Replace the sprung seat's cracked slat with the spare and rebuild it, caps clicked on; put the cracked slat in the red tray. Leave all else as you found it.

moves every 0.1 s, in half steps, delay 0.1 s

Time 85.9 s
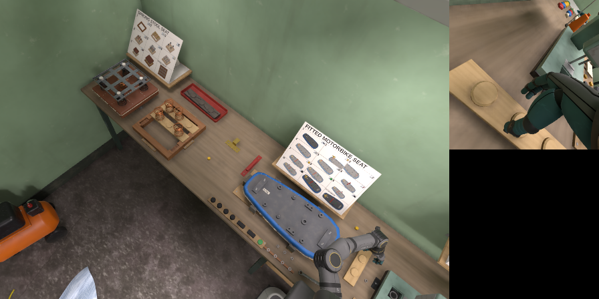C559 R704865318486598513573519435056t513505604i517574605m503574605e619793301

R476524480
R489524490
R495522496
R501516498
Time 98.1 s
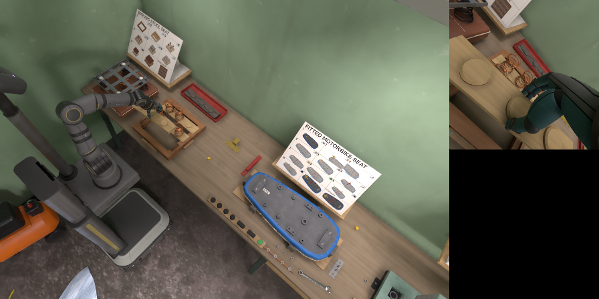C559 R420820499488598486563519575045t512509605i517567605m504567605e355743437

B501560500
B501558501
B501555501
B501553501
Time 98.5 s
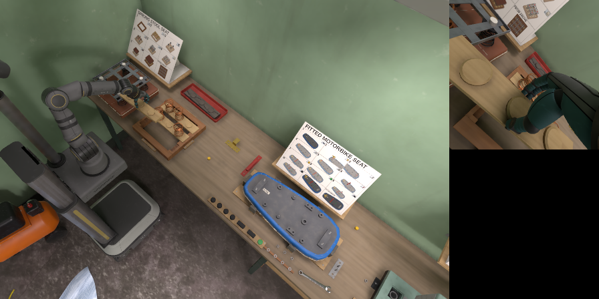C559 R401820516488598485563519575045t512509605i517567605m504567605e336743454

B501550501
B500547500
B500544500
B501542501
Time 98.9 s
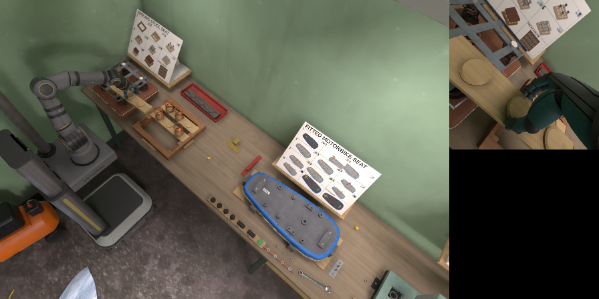C559 R385820530488598485563519575045t512509605i517567605m504567605e320743468

B501539501
B500535500
B500531500
B500528500
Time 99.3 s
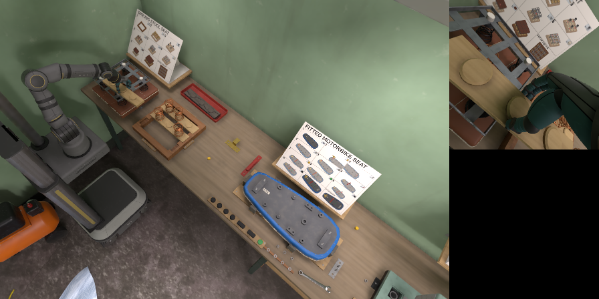C559 R373820540488598485563519576045t512509605i517567605m504567605e307743479

B501525500
B501522500
B500518501
B500514501
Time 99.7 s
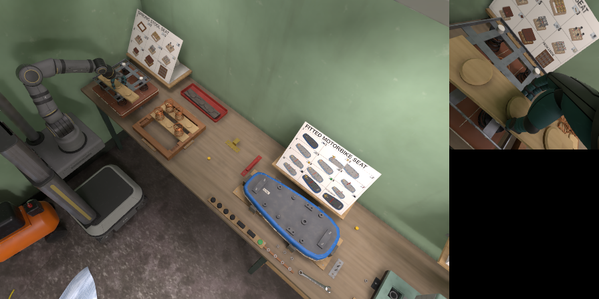C559 R366820547488598485563519576045t512509605i517567605m504567605e299743487

B500511500
B500508500
hold
hold
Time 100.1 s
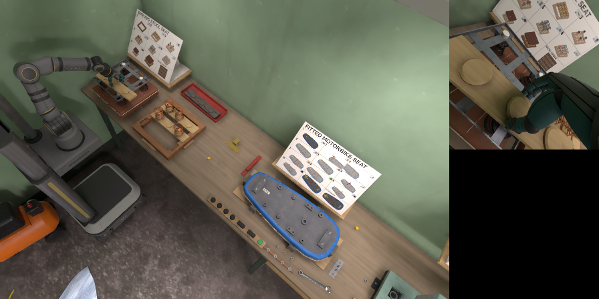C559 R362820550488598485563519576045t512509605i517567605m504567605e296743490

hold
hold
hold
hold
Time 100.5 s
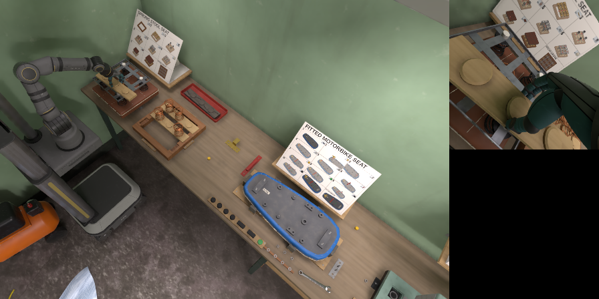C559 R362820550488598485563519576045t512509605i517567605m504567605e295743490

R504498497
R515498487
R531500473
R556500454503502499500
R573500435
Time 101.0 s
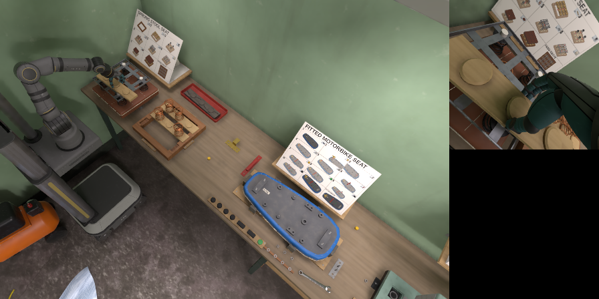C559 R365820548488598486563519576045t512509605i517567605m504567605e297742489

R588500423503502499500
R595500417504502497500
R597502414e561490480
R597500414502504496500e557496492
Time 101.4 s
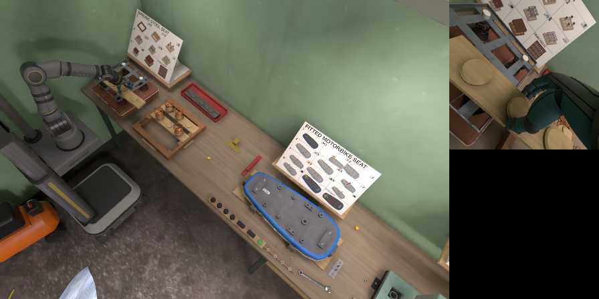C559 R379821535489599488564517575045t512509605i517567605m504567605e307739485

R599500414502504496500e555504506
R599500414e556510518
R600500413504502497500e560518527
R600502413504502497500
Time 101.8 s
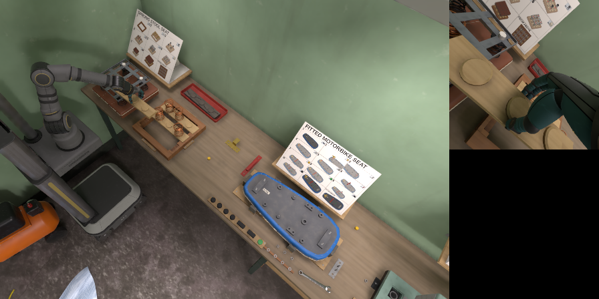C559 R397821520490599489565515574045t512509605i517567605m504567605e317739485

R600508413504504497500
R594516415504504497500
R583532425504504497500
R568548437
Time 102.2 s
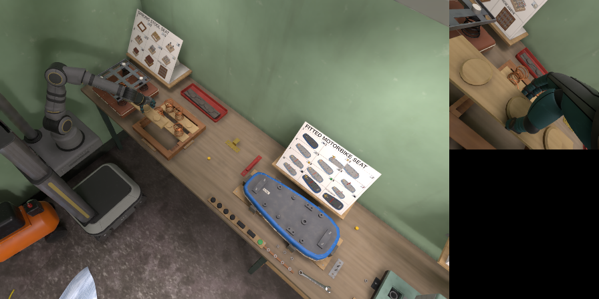C559 R414823504491599491566513574045t512509605i517567605m504567605e331744490

R550560455t505537489m500487498
R534568470499502497500e551538514
R521572484e542534514
R511576490e536532513
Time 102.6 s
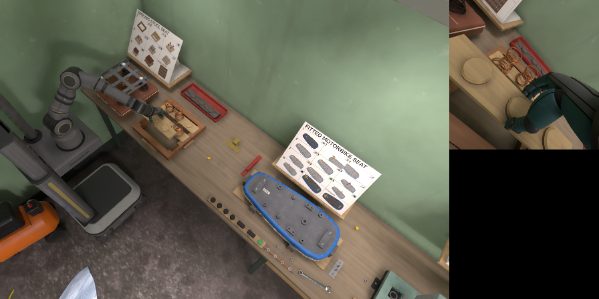C559 R424833495491599493567511573045t514509605i517567605m503567606e343751492

R505578494e534530508
R502578496e532532507
R500570500t501537489m500488497e528530507
R500558500
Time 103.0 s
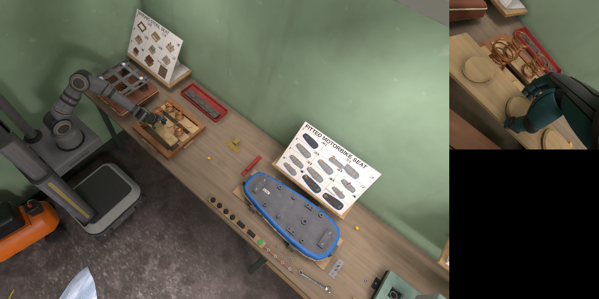C559 R426847494492599492567511573045t515509605i517567605m503567606e350757494

R500534500
R500514500
hold
hold
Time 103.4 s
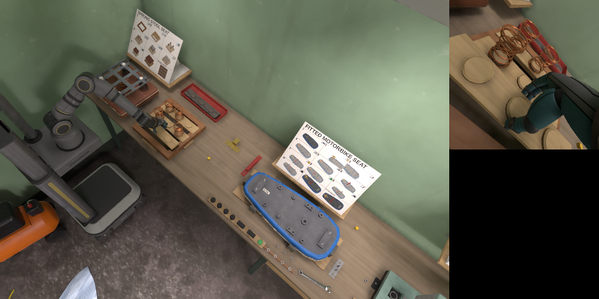C559 R426855494492599492568511573045t514509605i517567605m503567606e353761494

hold
hold
R499498502
hold
Rt501537489
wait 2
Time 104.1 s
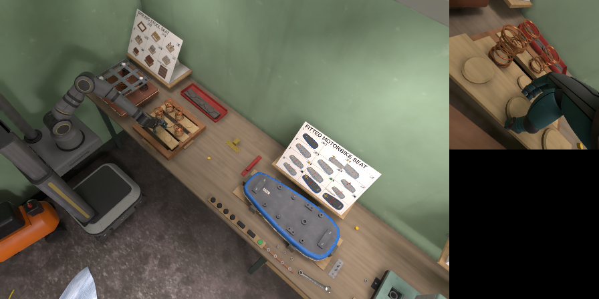C559 R426855494492599492568511573045t513509605i517567605m503567606e353760494

R498504499502498496500
R498510499503498493500
R499514497505498489500
R499516497505498489500
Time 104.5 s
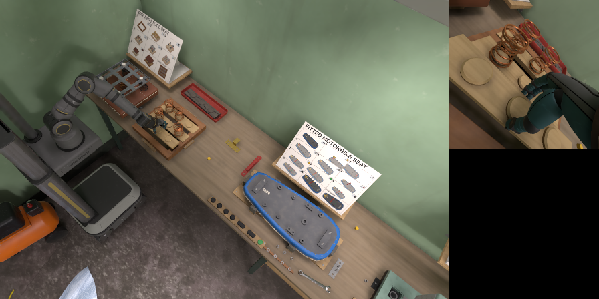C559 R426856494494600493567509574045t512509605i517567605m503567606e353760494

R499514497507496490500
R496514498506498492500
R496508500505498494500
R493504505
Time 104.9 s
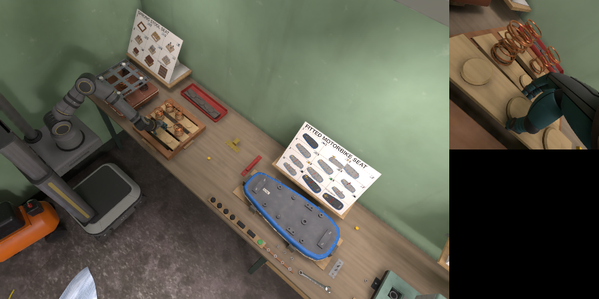C559 R426859494500600497566502575045t512509605i517567605m503567606e354760492

R493500505
R493500505
R496502503
R497504501501500503500
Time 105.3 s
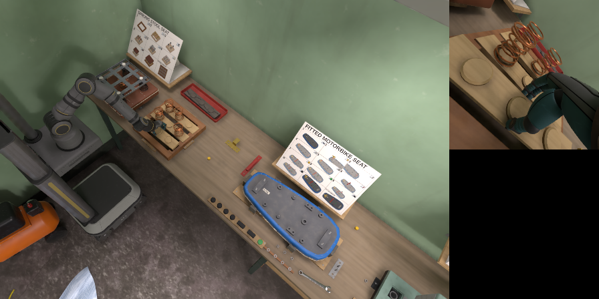C559 R424860495502600498566500575045t512509605i517567605m503567606e354760492

R498504499
R498504499503500504500
R497502496
R495502496
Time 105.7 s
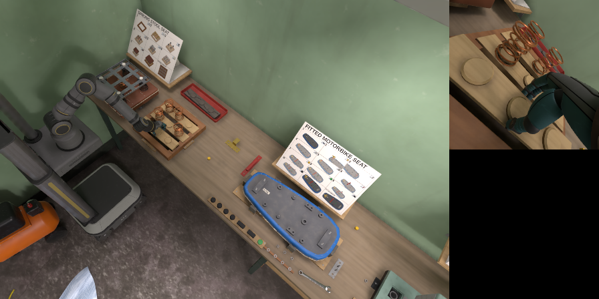C559 R424861494501600499566500575045t512509605i517567605m503567606e354761492

R495500493
R493500492
R495500496497500505500
R499504497492500507500
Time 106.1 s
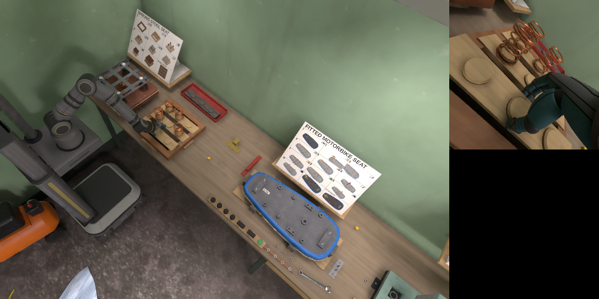C559 R424861494500600500566500575045t513509605i517567605m502568606e355761491

R501506498489500510500
R501506498488500512500t501535489i501475494m501486496
R501506498488500512500
R502506501489498510500
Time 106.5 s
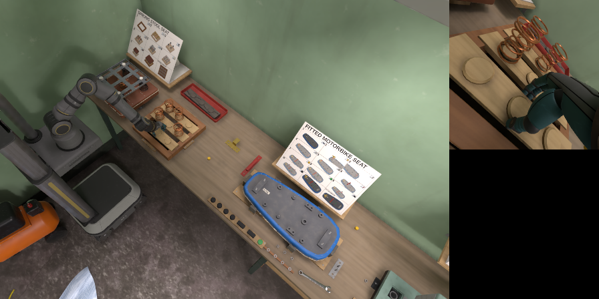C559 R424862494495600495566507575045t513510604i517568605m503568606e355762493

R502508501491498509500
R502508501492498507500
R502508501493500505500
R502508501493500505500t500527494i499481496m501489498
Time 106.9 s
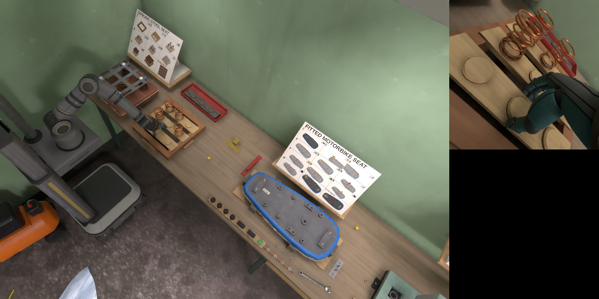C559 R424863494489599489566515574046t513510604i518568605m503568605e355764495

Rt500510499i500494499m500496499
R502502501t500499500i500501500m500501500
R500502500500498500500t500499500i500502500m500502500
Rt500498500i500502500m500502500
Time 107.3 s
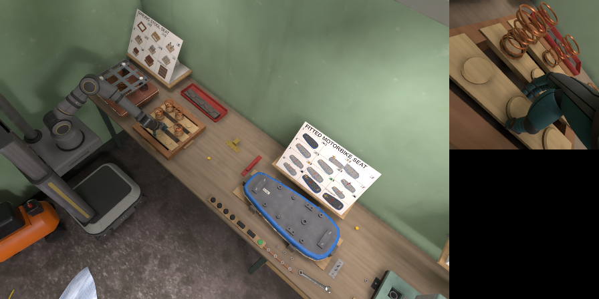C559 R424864494487598486565519573048t513508604i518569605m503569605e356766496

Rt500498500i500502500m500502500
Rt500494500i500505500m500505500
Rt500493500i500506500m500505500
Rt500495500i500503500m500502500
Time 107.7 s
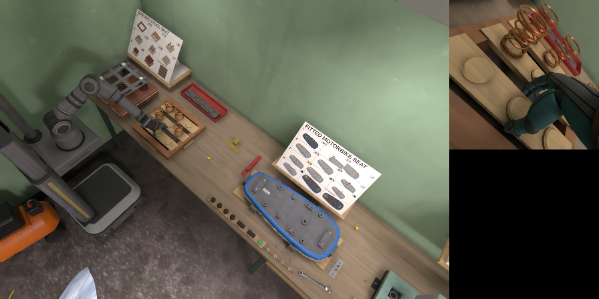C559 R424864494487598486565519574056t513505604i518573605m503573605e356766496

Ri500499500
Rt500502500
R502498501t500503500i500499500
Rt500503500
Rt500503500
Rt500503500
Rt499503501
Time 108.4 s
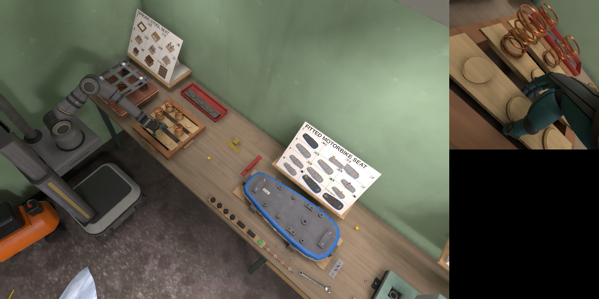C559 R424864494487598486565519574058t513503604i518574605m503574605e356766496

R500496500t499503501
R500480500
R500458500t500503500
R500430500t500501500
R500410500t500499500e466462497
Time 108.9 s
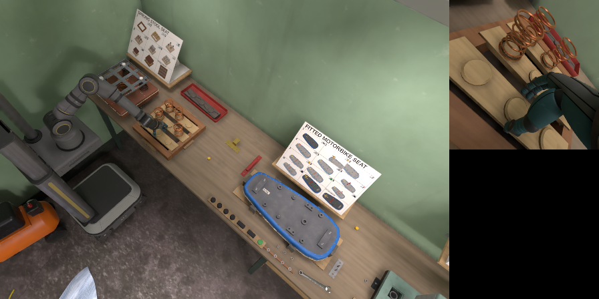C559 R424861494487598486565519574055t512506605i518574605m503574605e355764496

R501400503e463462498
R502402510t500496500i500503500m500503500
R511418537504500497500t500494500i500505500m500505500
R520442569507502495500
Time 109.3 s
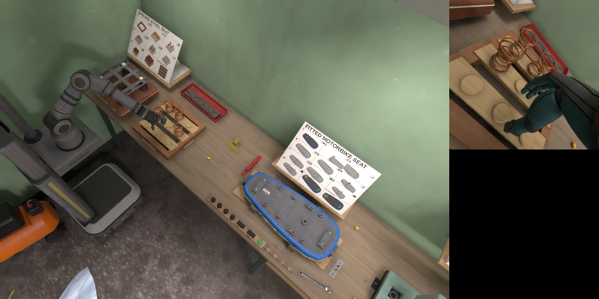C559 R424844495487598486565519574057t512505605i518574605m503574605e348757495

R526468597511502492500
R528486611511502492500i500501500
R530494617511500490500e500526531
R532498618510500489500
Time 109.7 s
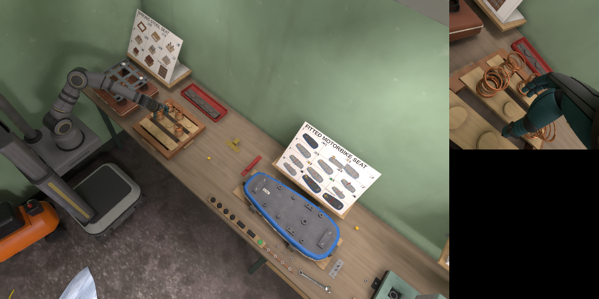C559 R429837510491599491566513574066t512500605i518579605m503579605e346757498

R531498615510502489500
R528498607510502489500
R524498585509502491500
R515498561507500495500
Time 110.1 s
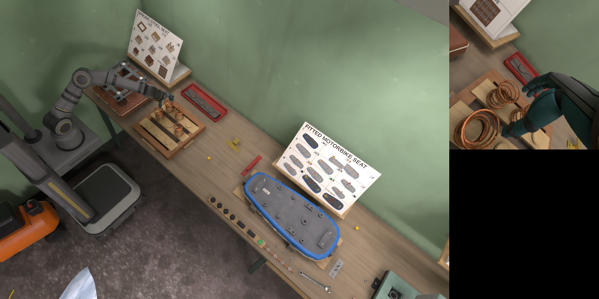C559 R434836531497600497567504574066t512499605i518579605m503579605e347763504

R509500531
R505500513
R501500503501500498500
hold
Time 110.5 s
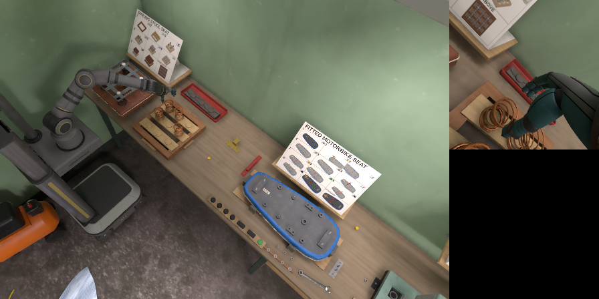C559 R437836539499600500567501574066t512499605i518579605m503579605e348766505

hold
R501516498
R501534498
R501546498
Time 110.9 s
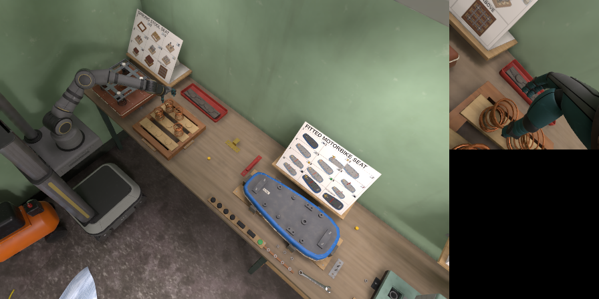C559 R436837539500600500567500574066t512499605i518579605m503579605e348765505

R501546498e507518508
R501544498
R501540498
R500526500
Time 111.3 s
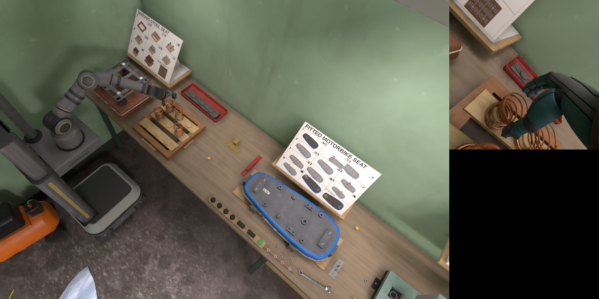C559 R437845539500600500567500574066t512499605i518579605m503579605e349769506

R500512500
hold
Ri500497500m500497500
Rt500503500i500495500m500495500
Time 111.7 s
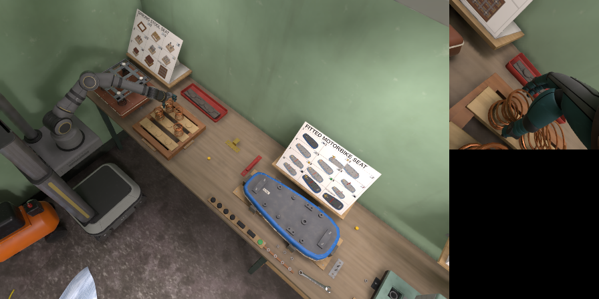C559 R437849539500600500568500574066t512499605i518579605m503579605e350770507

Ri500495500
Ri500495500m500495500
Rt500502500i500495500m500495500
Rt500502500i500495500m500495500
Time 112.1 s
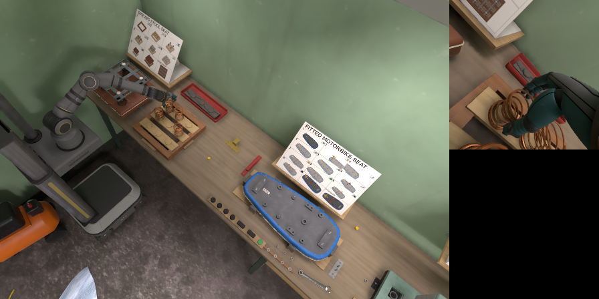C559 R436849539500600500568500574057t512502605i518572605m503573605e350770507

Ri500495500m500495500
Rt500502500i500495500m500495500
Ri500495500m500495500
Rt500498500i500501500m500497500
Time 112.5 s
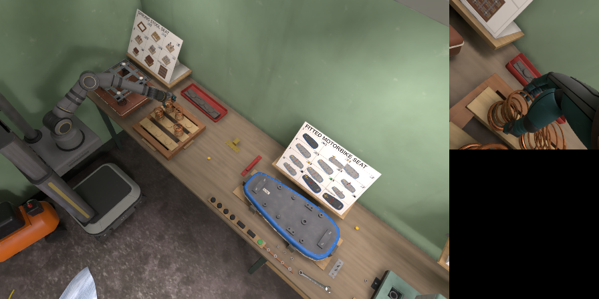C559 R437849539500600500567500574051t513504605i518567605m503567606e350770507

Rt500504500i500497500m500499499
Rt501512500i500493499m500497499
Rt501518499i500489499m500496499
Rt500516499m500495499
Rt500516499i499489499m501493499
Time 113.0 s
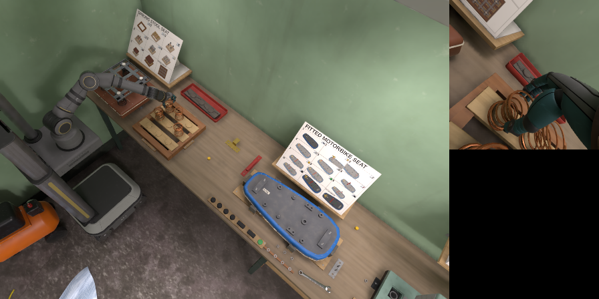C559 R437849539500600500568500574048t513506605i518566605m503566605e350770507

Ri499488498
hold
hold
R501478498
R501454498
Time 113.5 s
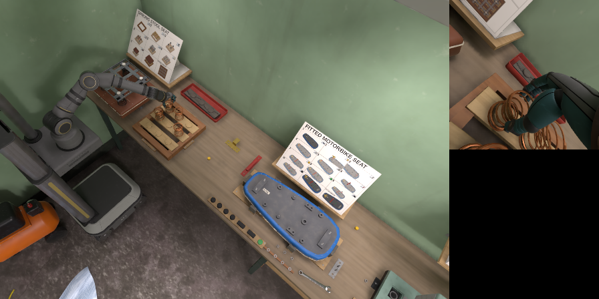C559 R437849539500600500568500574047t512506605i518565605m504566605e350770507

R500432500
R498422499
R499416497
R498418490
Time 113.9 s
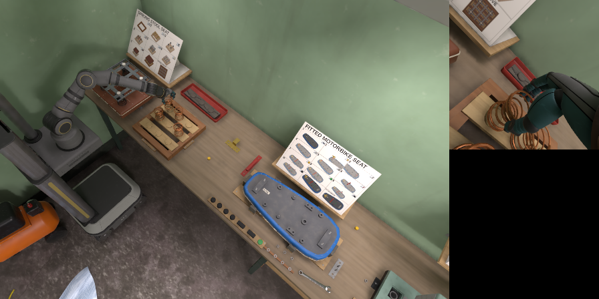C559 R437839539500600500568500574046t512506605i518565605m504565605e348766505

R490438462e478466485
R481460429e475456474
R471482399e473450465
R467494384e477450456
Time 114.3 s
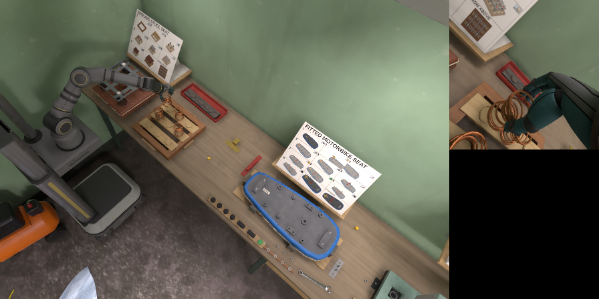C559 R435827533500600500568500574046t512506605i518565605m504565605e344760503

R465500379500500500500e479454452
R466500377t502516498i499489498e483458452
R465500379
R467504384
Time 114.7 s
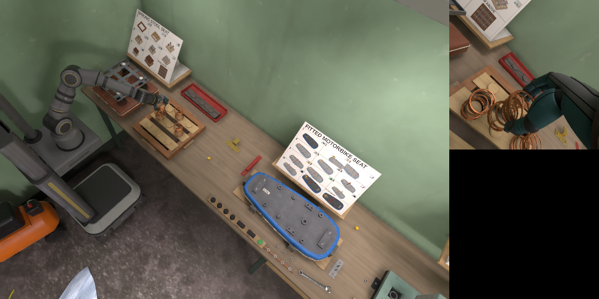C559 R429826512501600500568499574046t513506605i518565605m504565605e340751494

R473520409
R483540439
R492558470
R499568488
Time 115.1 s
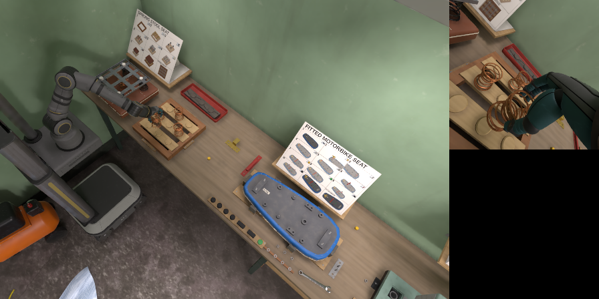C559 R424829495501600500568499574046t514506604i518565605m504565605e340747487

R501570498
R500568500e530528517
R500554500t500516499
R500540500
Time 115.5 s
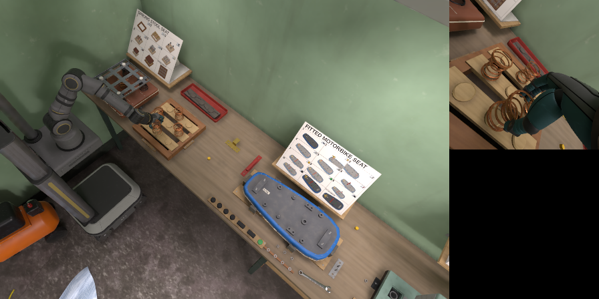C559 R423842493500600500567500574046t514506604i518565605m504565605e345751489

R502528501
R500522500t500512500i500492499m500495499
Rt500504500i500497500m500498500
R500506500t500499500i500501500m500501500
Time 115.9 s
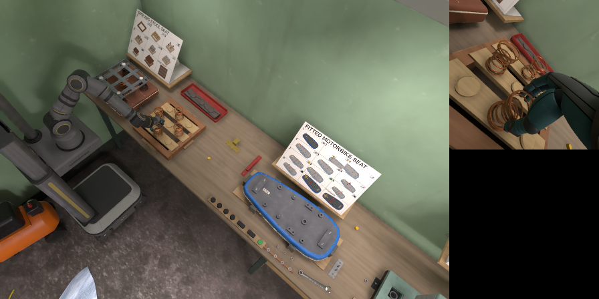C559 R423848493500600500567500574046t513506604i518565605m504565605e348754490

Rt500499500i500501500
Rt500499500i500502500m500502500
Rt500498500i500502500m500503500
Rt500495500i500507500m500507500
Rt500493500i500511500m500511500
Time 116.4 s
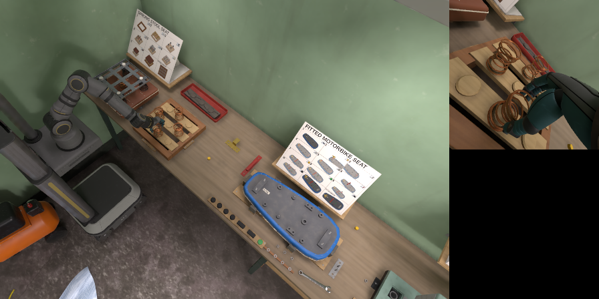C559 R423849493500600500568500574052t513503604i518568605m503568606e349754491

Rt500497500
Rt500501500i500505500
hold
hold
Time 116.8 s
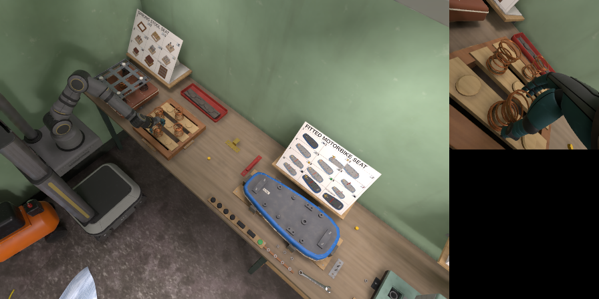C559 R423849493500600500568500574066t513500604i518579606m503578606e349754491

Rt499501500
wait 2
R499478502
R497454507500502500500t500499500
R485436531498508504500
R470432557497514507500
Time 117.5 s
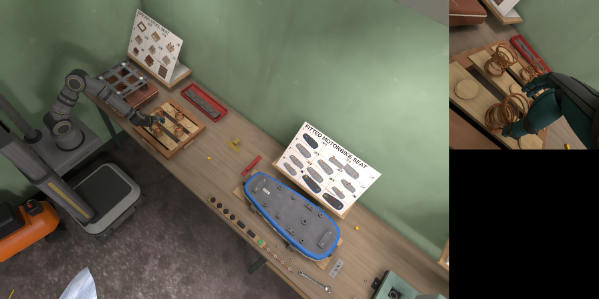C559 R423844494500600500568500573066t513500604i518579606m503578606e347753490

R458442582492520512500
R452452599491524514500e422478529
R449460606491526514500e423492541
R447462610491528514500
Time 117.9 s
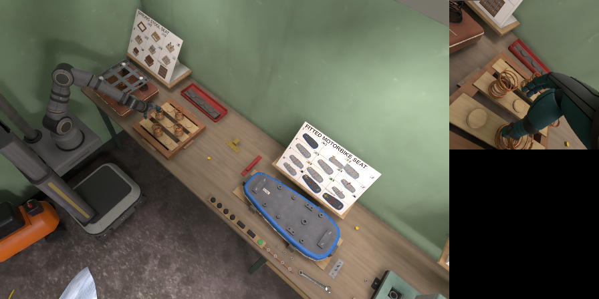C559 R415834509493600496576508564066t512499604i518579606m503578606e334746492

R446464607491528514500
R446464607491528514500
R442466607491528514500e435532562
R438470606492528512500e437540561
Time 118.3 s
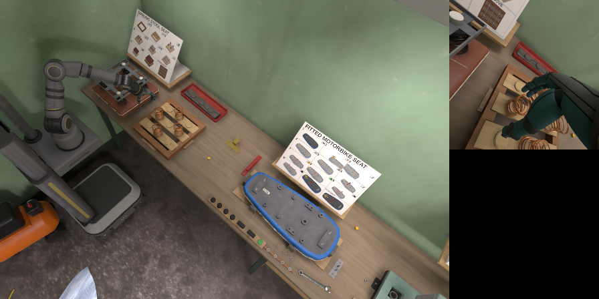C559 R405827528484598492585517549066t512499604i518579606m503579606e321748501

R431478602496528505500
R425486597498528495500
R415492592502530487500
R409498587503530484500
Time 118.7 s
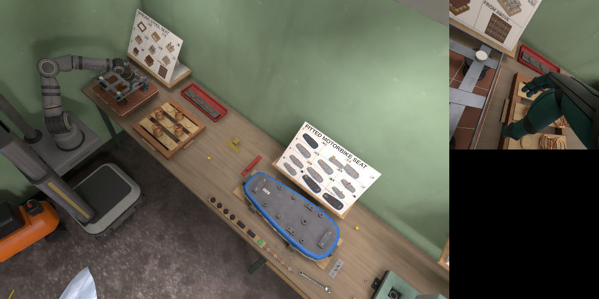C559 R392823546482598492592519533066t512499604i518579606m503579606e308754510

R406502584505530485500e398558522
R406504584506528483500e405568521
R410504581504526482500e416574517
R417504575503526484500e434572513
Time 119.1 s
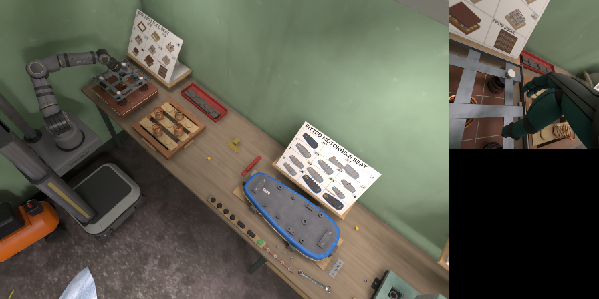C559 R375824562492600498598508516066t512499604i518579606m503579606e290764514

R433504561503522488500e455558510
R452502544503516493500e472542507
R475500524502508496500e486522502
R491500509
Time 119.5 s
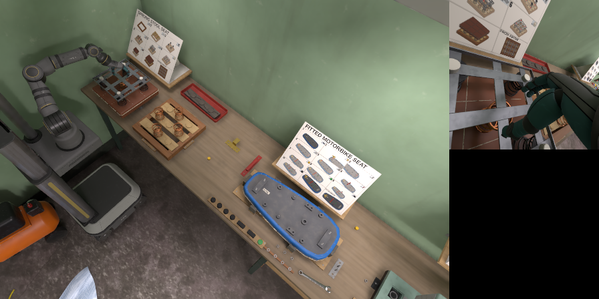C559 R364824573500600500600500503066t512499604i518579606m503579606e280775516

hold
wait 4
R505500498
hold
hold
